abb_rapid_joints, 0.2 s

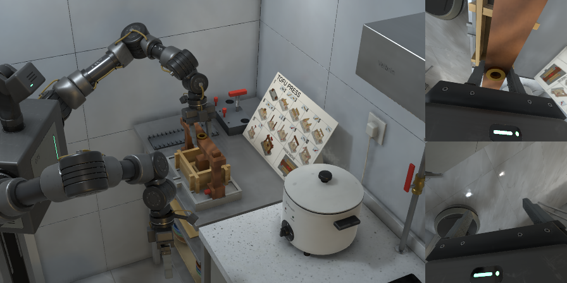R joints 126 17 -130 103 -73 18 150, 548 -266 137, 11 -31 -94, 23 -92 33, 110. L joints 125 38 -119 92 -66 28 -93, 586 281 193, 13 -23 -97, 87 50 0, 46. Torso joints 649. Base. Camera 777 -1365 1316, -8 82 -56, 100 9 0
T_ROB_R: MoveAbsJ [125.8,17.1,-130.5,102.7,-72.9,17.5,150.4], vmax, fine, tool0;
T_ROB_R: g_MoveTo 110.0;
T_ROB_L: MoveAbsJ [124.8,37.9,-118.9,92.4,-66.1,28.4,-93.2], vmax, fine, tool0;
T_ROB_L: g_MoveTo 45.8;
Set_torso [648.7];
Set_base [0.0,0.0,0.0];

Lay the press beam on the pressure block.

T_ROB_R: MoveAbsJ [125.9,17.1,-130.4,102.8,-72.9,17.5,150.5], vmax, fine, tool0;
T_ROB_L: MoveAbsJ [124.3,38.1,-118.9,92.9,-65.7,27.8,-93.0], vmax, fine, tool0;
T_ROB_L: g_MoveTo 34.2;
